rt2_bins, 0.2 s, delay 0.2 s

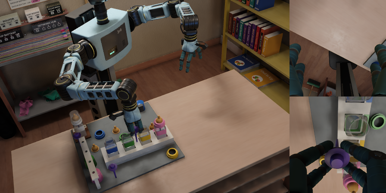R 541 -385 194, 1 -1 -100, -86 51 -1, 10, tips 19 -14 129, 19 12 130, -19 13 130, -19 -15 130. L 539 91 253, 0 0 -100, 0 -100 0, 112, tips 19 66 131, 19 -66 131, -19 -66 131, -19 66 131. Base. Camera 1183 -988 1107, -52 56 -64, 79 60 -11

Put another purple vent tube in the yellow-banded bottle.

0 126 139 127 128 128 128 255 128 128 128 128 128 128 128 128 128 128 128 128 128 128 128 128 128 128 0 128 128 128 128 128 128 128 128 128 128 128 128 128 128 128
